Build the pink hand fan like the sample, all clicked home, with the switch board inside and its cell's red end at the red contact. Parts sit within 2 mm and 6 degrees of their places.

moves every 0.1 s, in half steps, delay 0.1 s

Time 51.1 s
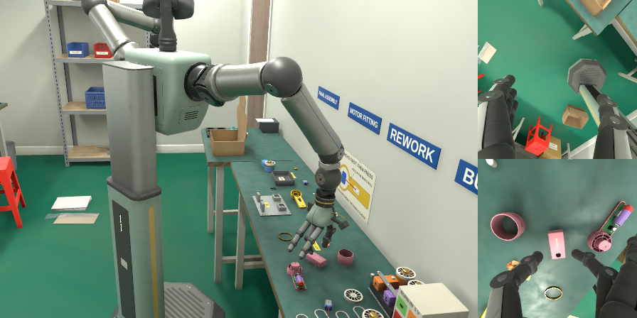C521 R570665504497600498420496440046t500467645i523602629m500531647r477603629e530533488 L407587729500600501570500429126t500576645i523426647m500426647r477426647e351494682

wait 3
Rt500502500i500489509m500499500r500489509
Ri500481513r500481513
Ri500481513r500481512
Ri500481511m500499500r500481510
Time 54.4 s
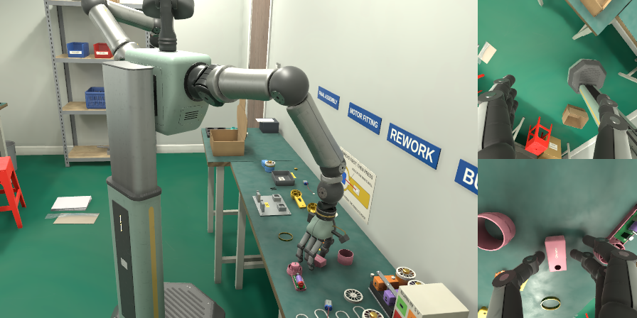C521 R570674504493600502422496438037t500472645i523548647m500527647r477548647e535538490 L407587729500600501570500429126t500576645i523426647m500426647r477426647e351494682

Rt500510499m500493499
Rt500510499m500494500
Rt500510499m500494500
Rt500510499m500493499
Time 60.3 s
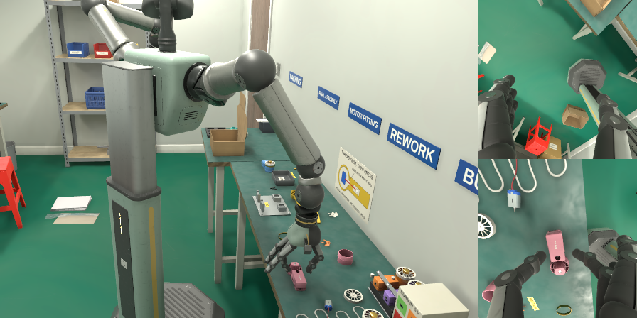C521 R552665477498600500400498500042t500472645i523595635m500532647r477594636e513529481 L407587729500600501570500429126t500576645i523426647m500426647r477426647e351494682

Rm500497500r500503497
Rt500502500
R498500500t500505500i500501499m500495500
Rt500505500m500495500
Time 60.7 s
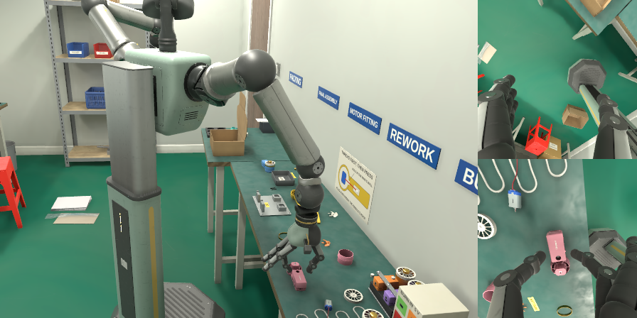C521 R552665477498600500400498500039t500472645i523602630m500529647r477600631e513529481 L407587729500600501570501429126t500576645i523426647m500426647r477426647e351494682

R500502500t500505500m500494500
R500502500t500505500m500494500e498506498
Rt500505500m500494500e498504498
R498500500t500505500m500494500
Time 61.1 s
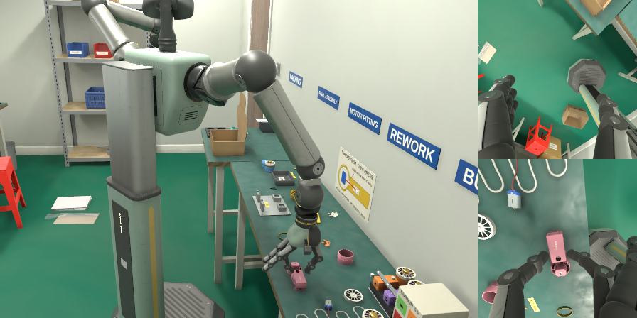C521 R552666477498600500400498500027t500478645i523602629m500523647r477599633e513529481 L407587729500600501570500429126t500576645i523426647m500426647r477426647e351494682

R498502502t500505500m500494500
R500502502t500505500m500494500
R500502500t500505500m500494500
R500502500t500505500m500494500
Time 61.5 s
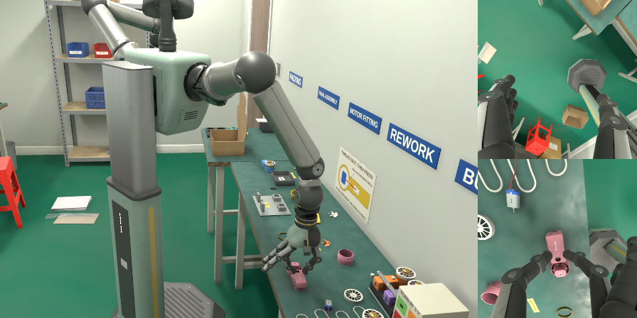C521 R552666477498600500400498500015t500483645i523602629m500516647r477599633e513530481 L407587729500600501570500429126t500576645i523426647m500426647r477426647e351494682

Rt500509497i500499501m500487495r500503498
R498500500t500501500i500501500m500498500r500504496
R498502500t500500501
Rt500499501
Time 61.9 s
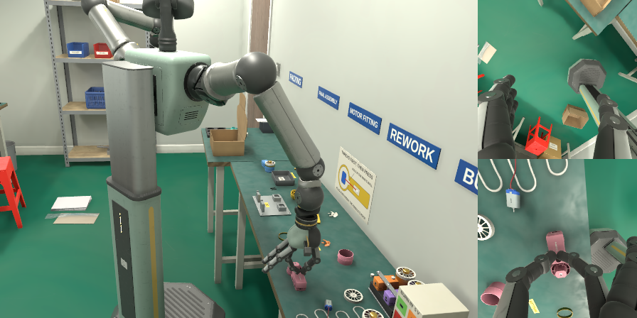C521 R552667477498600500400498500000t500490644i523602629m500506645r477600631e514530481 L407587729500600501570500429126t500576645i523426647m500426647r477426647e351494682

R500502500r500501499
R498506500
R498512500
R500516500
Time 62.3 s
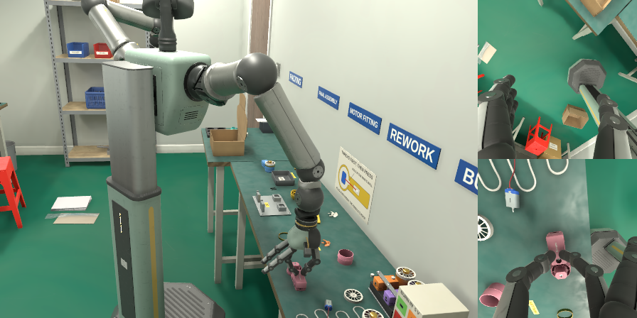C521 R552668477498600500400498500004t500488645i523603629m500510647r477602629e514531481 L407587729500600501570500429126t500576645i523426647m500426647r477426647e351494682

R498522500
R498528500t500499501
R498530500
R498532500t500502499i500499501m500494498r500499501
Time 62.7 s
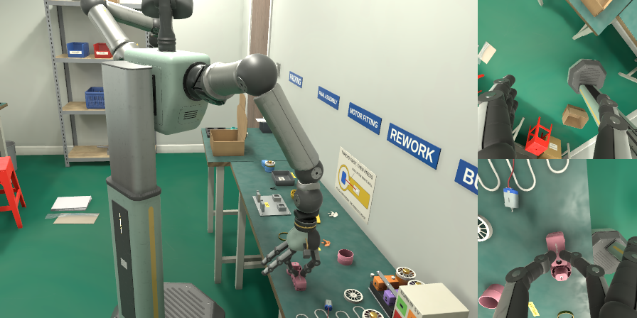C521 R552669477499600500400499500004t500489644i523603629m500510646r477602629e515532481 L406587730500600500570500429126t500576645i523426647m500426647r477426647e351493682

Rt500508497i500496503m500485494r500496503
R498532500t500515494i500494505m500475488r500494505
Rt500521490i500494505m500469480r500494505
Rt500521489i500494505m500468478r500494505
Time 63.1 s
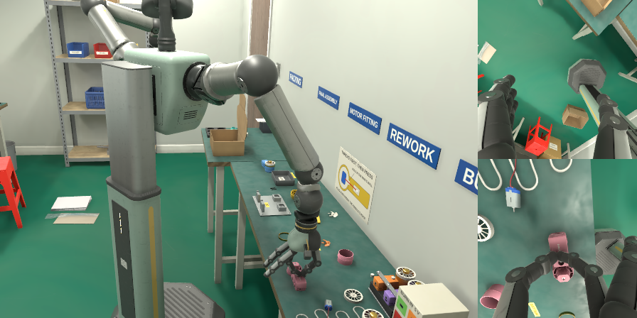C521 R553670477500600500400500500000t500493641i523599632m500505643r477599632e516532481 L407587730500600500570500429126t500576645i523426647m500426647r477426647e351494682

Ri500494505m500469479r500494505
R490528499t500519490i500493505m500470480r500493504
R490530499i500494504r500493504
Rt500520490m500469479r500493504
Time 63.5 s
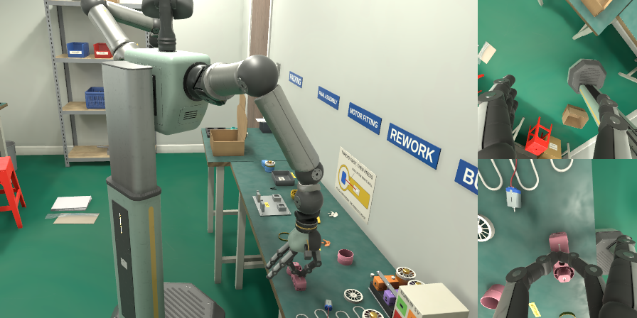C521 R554670477501600500400501500000t500494641i523593638m500505643r477592638e516532481 L406587730500600500570500429126t500576645i523426647m500426647r477426647e351494682

Rt500521489i500496503m500467477r500493504
Ri500495503r500493504
Ri500497502r500493503
R488528499i500500499r500494503
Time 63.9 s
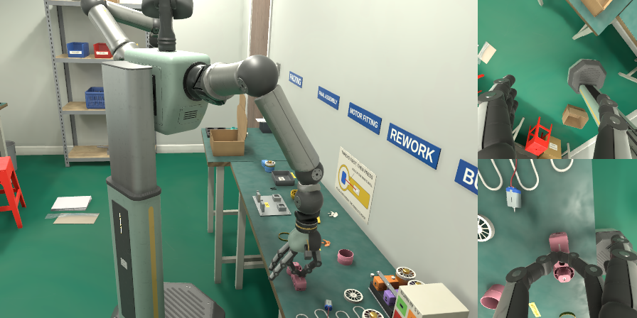C521 R554670477501600500400501500000t500494641i523587641m500505643r477583642e516532481 L407587730500600500570500429126t500576645i523426647m500426647r477426647e351494682

R488520499i500500499
R488508499i500499500e498508498
R488500499i500495503
R492492499t500520489i500494503m500469478
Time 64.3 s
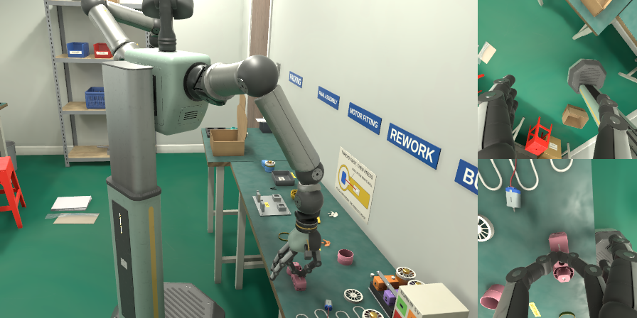C521 R553670477500600500400500500000t500494641i523585642m500504643r477578645e515532481 L407587730500600500570500429126t500576645i523426647m500426647r477426647e351494682

Rt500493504i500519487m500505503r500525484
Rt500498502i500520486m500497500r500524485
Rt500495503m500505502r500516489
Ri500507494r500508494
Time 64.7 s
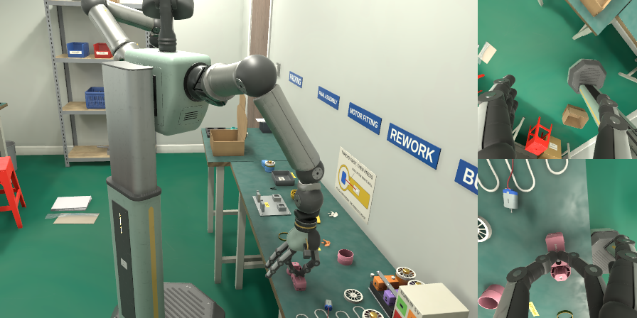C521 R552669477498600500400498500000t500491643i523596635m500506645r477595635e514532481 L407587729500600501570501429126t500576645i523426647m500426647r477426647e351494682

hold
hold
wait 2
R500498500t500497500m500502500
R500496500t500492500m500505500
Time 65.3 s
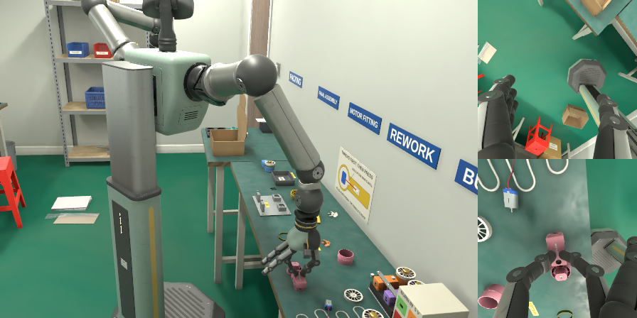C521 R552669477498600500400498500003t500489645i523602629m500510646r477603629e514531481 L407587729500600501570500429126t500576645i523426647m500426647r477426647e351494682

Rt500490500m500508500
Rt500489500m500510500
Rt500489500m500511500
hold
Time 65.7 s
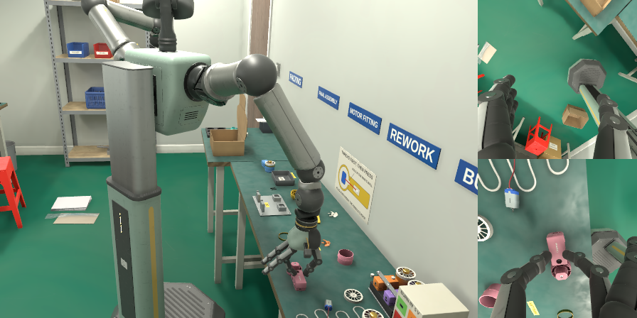C521 R552668477498600500400498500019t500480645i523602629m500517646r477603629e514531481 L407587729500600501570500429126t500576645i523426647m500426647r477426647e351494682

hold
Rt500498500
hold
hold
R498502500
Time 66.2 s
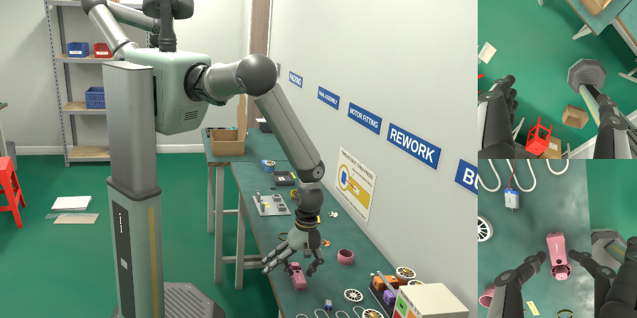C521 R552668477498600500400498500034t500473645i523602629m500525646r477603629e514531481 L407587729500600501570500429126t500576645i523426647m500426647r477426647e351494682

R498506500500500502500
R500514500500500504500
R500520502
R500516502
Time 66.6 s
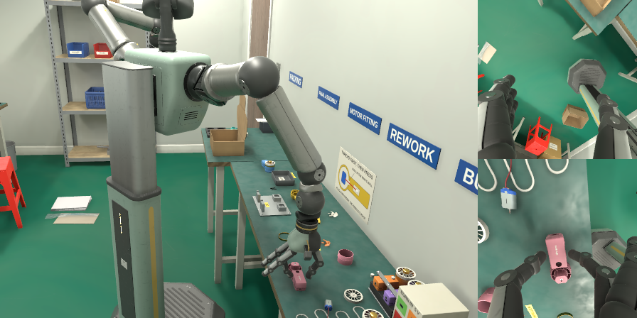C521 R552671477497600500400497500035t500473645i523602629m500525646r477603629e516533481 L407587729500600501570500429126t500576645i523426647m500426647r477426647e351494682

R498508500
R498504500
hold
hold
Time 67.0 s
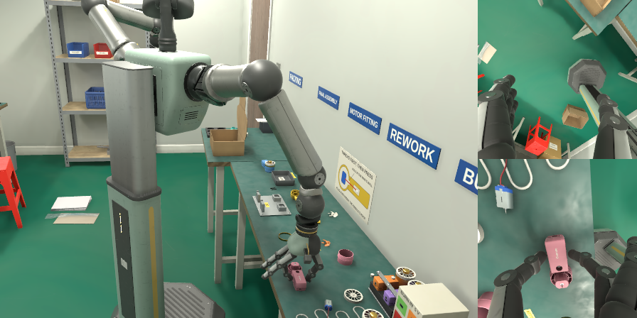C521 R552673477496600500400496500035t500473645i523602629m500525646r477603629e518534481 L407587729500600501570500429126t500576645i523426647m500426647r477426647e351494682

hold
Rt500503500m500497500
Rt500505500m500496500
hold
Rt500505500m500496500
Rt500501500m500500501
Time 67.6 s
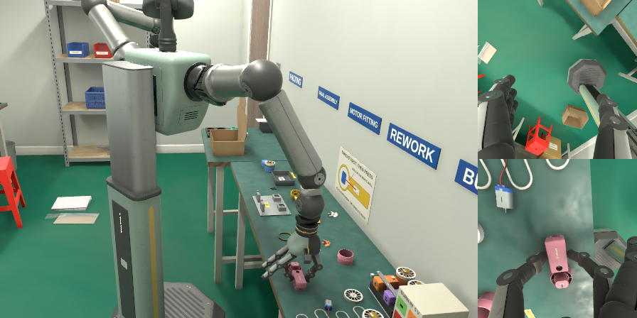C521 R552673477496600500400496500028t500477645i523602629m500522646r477603629e518534481 L407587729500600501570500429126t500576645i523426647m500426647r477426647e351494682

Rt500506498i500498502m500491497r500498502
Rt500511496i500494505m500482493r500495505
Rt500516494m500476490r500494505
Ri500494505r500493505
Rt500516494i500494505r500494505
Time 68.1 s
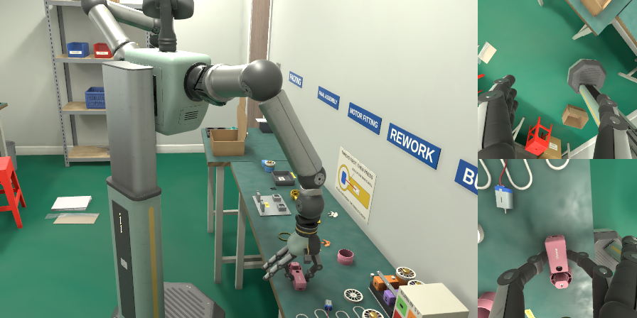C521 R552673477496600500400496500024t500478644i523597633m500520646r477598633e518534481 L407587729500600501570500429126t500576645i523426647m500426647r477426647e351494682

Ri500493505r500493505
Ri500493505r500493504
Ri500493504r500494504
R498496500i500493504r500493504
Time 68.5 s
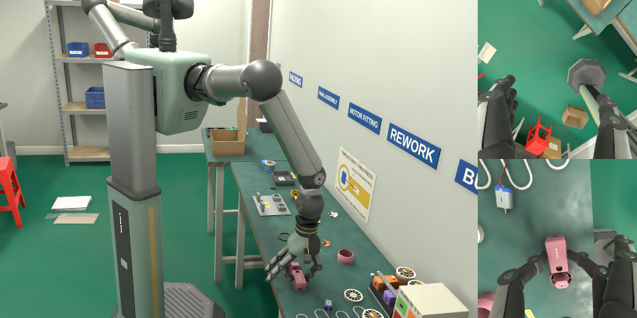C521 R552673477496600500400496500024t500478644i523590639m500520646r477589639e518534481 L407587729500600501570500429126t500576645i523426647m500426647r477426647e351494682

Rr500493504
R498494500i500494503
R500492502r500496502
Ri500496502r500496502
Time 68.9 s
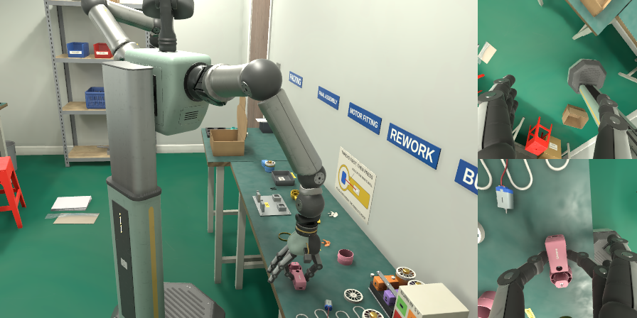C521 R552672477496600500400496500024t500478644i523583643m500520646r477582643e517534481 L407587729500600501570500429126t500576645i523426647m500426647r477426647e351494682

Ri500496502
R498498500
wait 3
R498502500
R498504500
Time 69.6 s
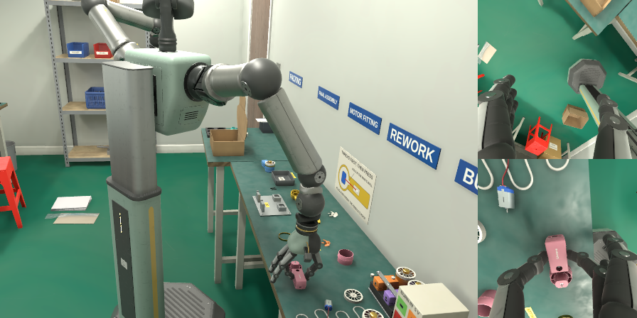C521 R552672477496600500400496500024t500478644i523578645m500520646r477579645e517533481 L407587729500600501570500429126t500576645i523426647m500426647r477426647e351494682

R500504500500498500500
R500504500
hold
hold
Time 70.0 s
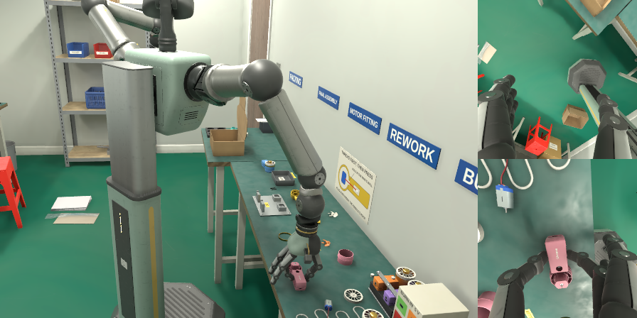C521 R552673477496600500400496499024t500478644i523578645m500520646r477579645e518534482 L407587729500600501570500429126t500576645i523426647m500426647r477426647e351494682

hold
Rt500508498m500488497
R498496500t500501500m500499500
Rt500499500m500501500
hold
R498494502t500499499m500500499
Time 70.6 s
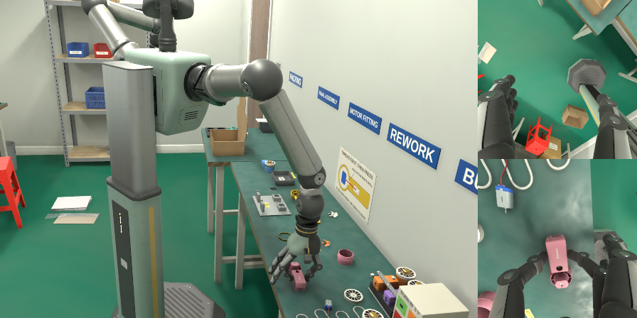C521 R552673477496600500400496499027t500477645i523578645m500522647r477579645e518534482 L407587729500600501570500429126t500576645i523426647m500426647r477426647e351494682

R498488500t500499500
R500474500t500495500i500502499m500504500r500502499
R498460500t500492500i500513493m500507500r500512493
R498454500t500494500i500514492r500514492e476472500
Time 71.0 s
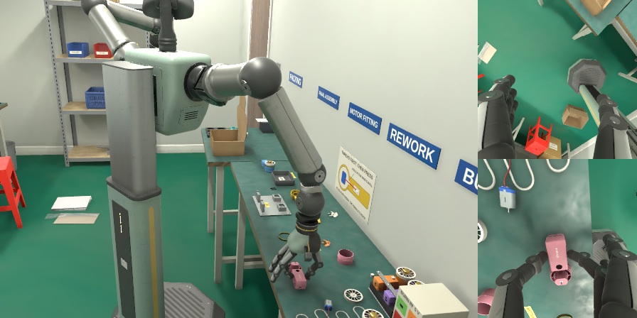C521 R552670477496600500400496499031t500475645i523578645m500523646r477579645e516532482 L407587729500600501570501429126t500576645i523426647m500426647r477426647e351494682

R498458502i500514492m500503500r500513492e478476500
R498470500i500512491r500513491e484484500
R498484500i500510492r500510492
R500494500i500507494
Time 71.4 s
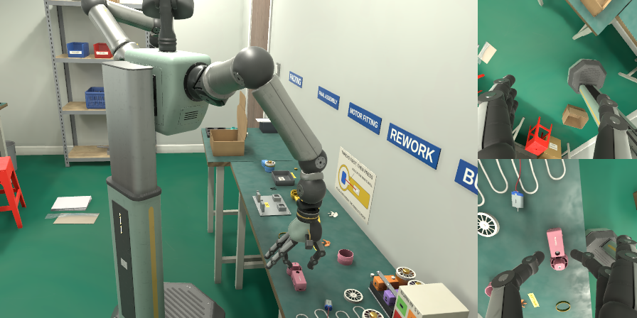C521 R552661477496600500400496499042t500470645i523595636m500529646r477595635e512527482 L407587729500600501570500429126t500576645i523426647m500426647r477426647e351494682

hold
Ri500502498r500502498
Rr500501499
Ri500501499m500501501
Rt500493502m500507502
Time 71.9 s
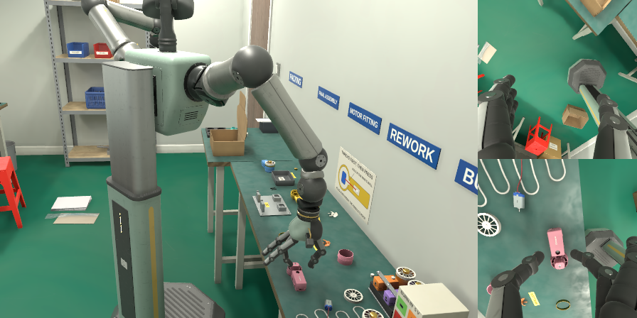C521 R552661477496600500400496499042t500469645i523602629m500529646r477602629e511526482 L407587729500600501570500429126t500576645i523426647m500426647r477426647e351494682

Rt500479505m500521504
Rt500464503m500535502
Rt500465499m500536498
Rt500472495m500525496
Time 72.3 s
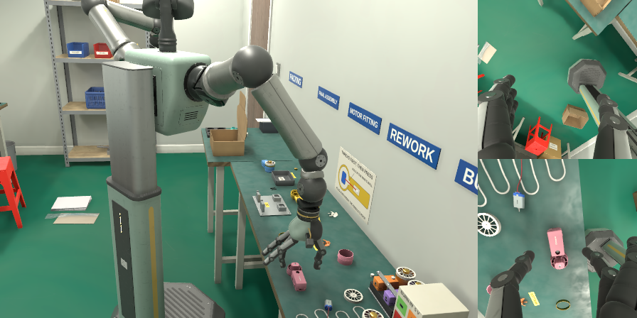C521 R552661477496600500400496499093t500446650i523602629m500556650r477602629e511526482 L407587729500600501570500429126t500576645i523426647m500426647r477426647e351494682

hold
hold
Rt500496499
hold
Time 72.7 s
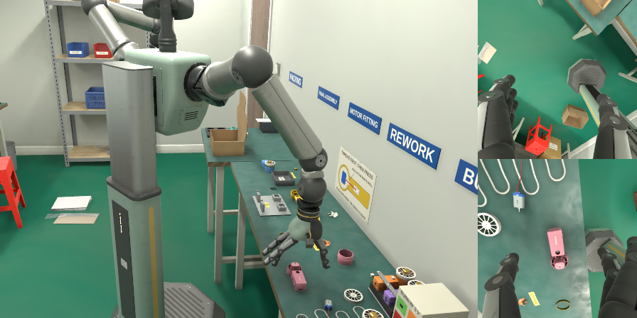C521 R552661477496600500400496499126t500426645i523602629m500574647r477602629e511526482 L407587729500600501570500429126t500576645i523426647m500426647r477426647e351494682

Rt500508500m500497500
R498496500t500512500m500493500
R498490500t500511500m500490500
R498484502t500509499m500490499
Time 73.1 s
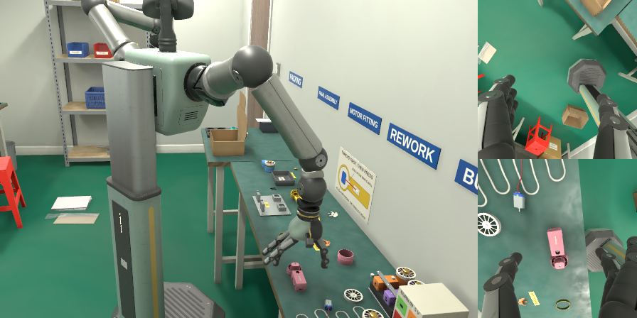C521 R552660477496600500400496499117t500434646i523602629m500568647r477602629e511526482 L407587729500600501570500429126t500576645i523426647m500426647r477426647e351494682

R508482503t500507500m500490500
R524484504t500506500m500490500
R541492508t500505500m500489500
R553498510t500506500m500489500
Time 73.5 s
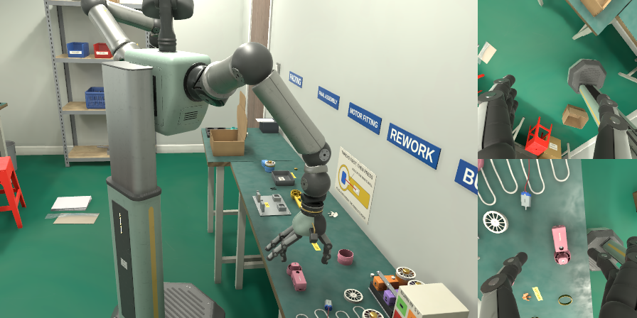C521 R556657478496600500400496499096t500442646i523602629m500555647r477602629e511525482 L407587729500600501570500429126t500576645i523426647m500426647r477426647e351494682

R561502510t500507499m500489497 L500498500
R561502512500500498500t500507499m500489493
R563504513500498498500t500508500m500489489
R561504512500498498500t500508498m500490487e537530508
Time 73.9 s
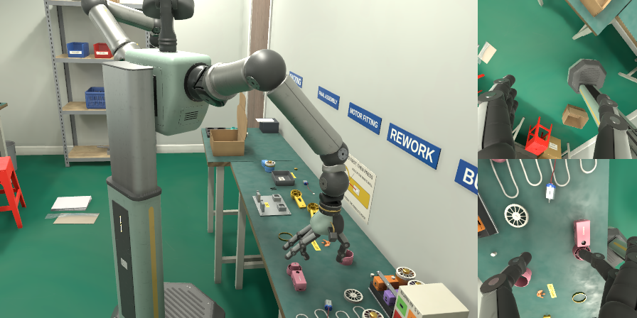C521 R569658481497600500400497499074t500449645i523602629m500540642r477602629e519529484 L407587729500600501570500429126t500576645i523426647m500426647r477426647e351494682

R561506512t500509494m500496493
R561506512t500509491m500496495
R561508512500500498500t500509489
R559508512t500506491
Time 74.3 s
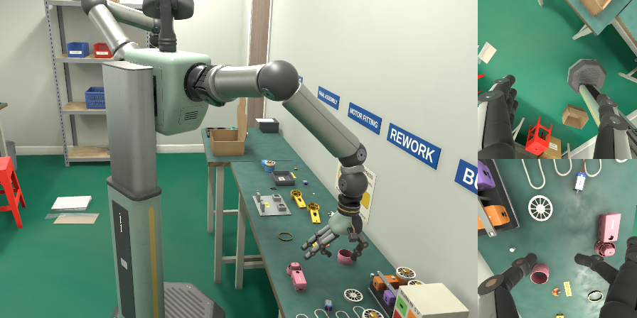C521 R583660484497600500400497498055t500460639i523602629m500532632r477602629e528535486 L407587729500600501570500429126t500576645i523426647m500426647r477426647e351494682

R559510510500498498500
R559512512t500502497
R559512512t500502497
R555516512498500498500t500501502m500496499
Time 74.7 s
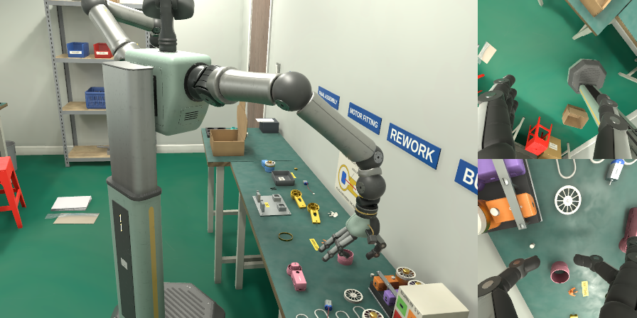C521 R597662486498600501400498497048t500466630i523602629m500531631r477602629e538542491 L407587729500600501570500429126t500576645i523426647m500426647r477426647e351494682

R549518509t500505501i500497503m500489496r500496504
R541520508t500501499i500501500m500501500r500501500
R530518505500498498500
R518516504i500501499m500506502
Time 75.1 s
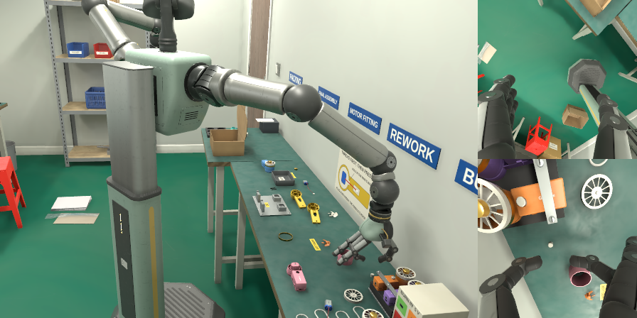C521 R608667489499600500400499497041t500468630i523603629m500527629r477602630e546551497 L407587729500600501570500429126t500576645i523426647m500426647r477426647e351494682

R508512501
R500506500
Ri500502498
hold
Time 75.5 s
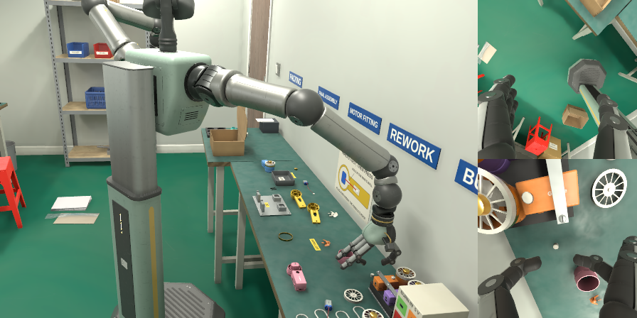C521 R609670489499600501400499496046t500468629i523601631m500531630r477601630e548554500 L407587729500600501570501429126t500576645i523426647m500426647r477426647e351494682

hold
Ri500503497
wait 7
R496496500
hold
hold
hold
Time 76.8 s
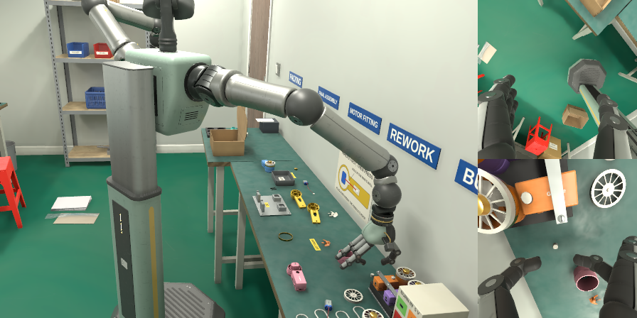C521 R609670489499600500400499496046t500467629i523601631m500531630r477601630e548554499 L407587729500600501570501429126t500576645i523426647m500426647r477426647e351494682

R498500500t500506500i500502498m500497500
R498502500t500507500m500493500
R498510498m500490500
R500516498t500504500m500495500
R500522498t500503500m500495500
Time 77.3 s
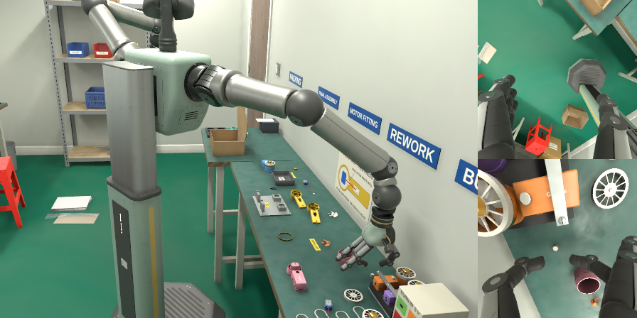C521 R609671489499600500400499496033t500473629i523600632m500523631r477601630e548554500 L407587729500600501570500429126t500576645i523426647m500426647r477426647e351494682

R500526498m500496500
R498524500t500503500m500497500
R498518500498500498500t500503500
R496512500t500499500
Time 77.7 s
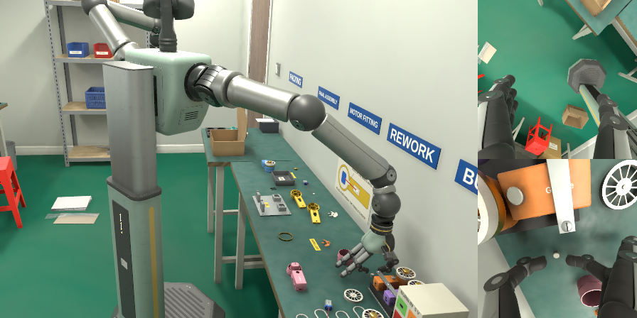C521 R610677488499600500400499496026t500476629i523600632m500519630r477601630e550558502 L407587729500600501570501429126t500576645i523426647m500426647r477426647e351494682

Rt500504498i500501499m500492497r500499500
R498500500t500501500i500503497m500499500r500501499
Rt500502499i500503497m500498499
Rt500502500m500504501r500503498
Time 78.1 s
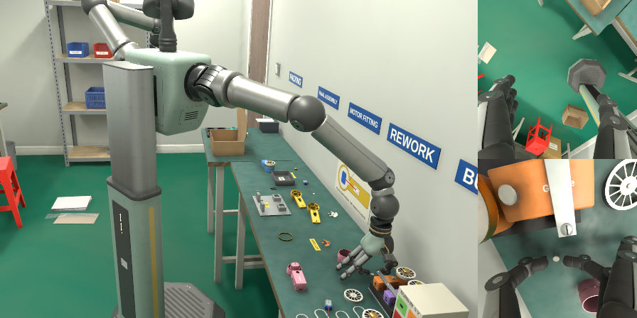C521 R610679488500600500400500496021t500478629i523599632m500516629r477599632e551559502 L407587729500600501570500429126t500576645i523426647m500426647r477426647e351494682

Ri500503498m500503501r500504496
Ri500503497m500499501r500502498
Rt500504501i500503497m500496501
R498498498t500505500
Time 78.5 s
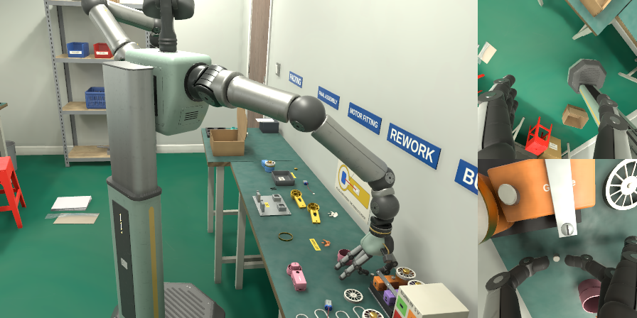C521 R610679488500600500400500496021t500479629i523601631m500518630r477602629e551559502 L407587729500600501570501429126t500576645i523426647m500426647r477426647e351494682

Rt500505500m500495500
Rt500504500m500495500
Rt500503500m500495500
Rt500504500m500495500
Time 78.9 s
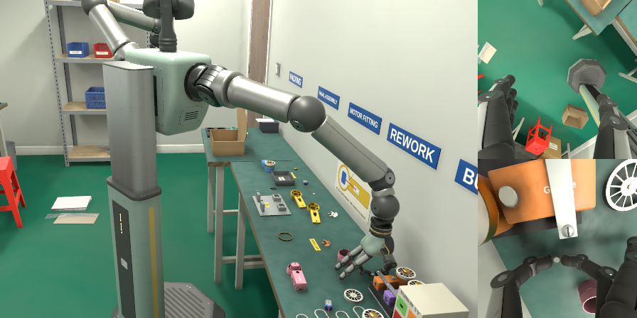C521 R610679488500600500400500496010t500484629i523603629m500512631r477602629e551559503 L407587729500600501570501429126t500576645i523426647m500426647r477426647e351494682

Rt500504500m500495500
Rt500504500m500495500
Rt500500499m500499499
Rt500502498i500498502m500495496r500498502
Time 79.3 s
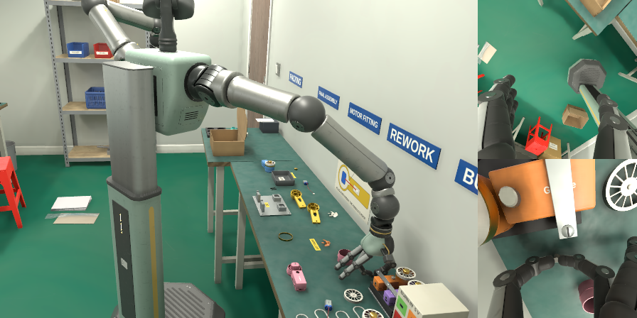C521 R610679488500600500400500496004t500487630i523603629m500509632r477602629e551559503 L407587729500600501570501429126t500576645i523426647m500426647r477426647e351494682

Rt500504497i500494505m500492495r500494505
Rt500505497m500492495
Ri500494505r500494505
Rt500506496i500494505m500491495r500494505
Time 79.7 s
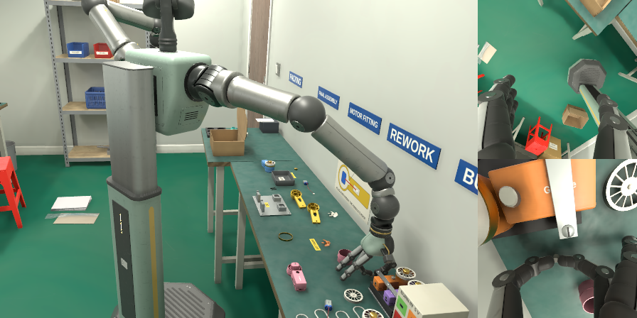C521 R610679488500600500400500496004t500486630i523598633m500508631r477597634e551559503 L407587729500600501570501429126t500576645i523426647m500426647r477426647e351494682

R496496500i500493505r500493505
R496492500i500493505r500493505
R496482500i500493504
R496470500i500493504r500495503
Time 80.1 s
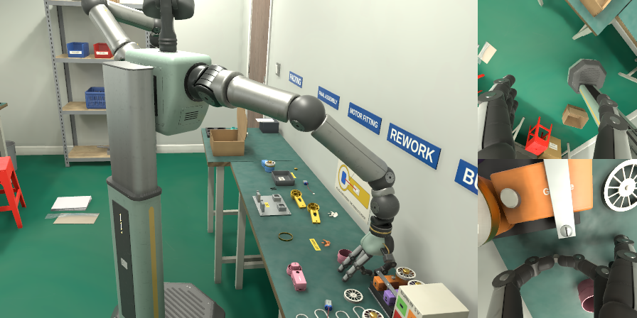C521 R610678488500600500400500496004t500486629i523590639m500508631r477590639e550559502 L407587729500600501570501429126t500576645i523426647m500426647r477426647e351494682

R478460498
R454452497i500494503
R426454494r500497501e443436452
R400462492i500495502r500497501
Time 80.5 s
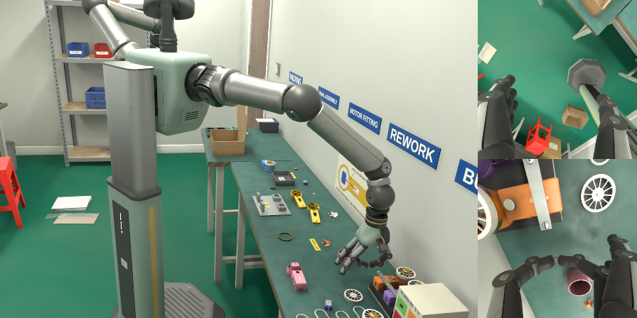C521 R603669487500600499400500496004t500486629i523583643m500508631r477585642e546550497 L407587729500600501570501429126t500576645i523426647m500426647r477426647e351494682

R388476492502498500500i500496502r500497502
R382484490r500495502
R380490492
R382496492r500498501
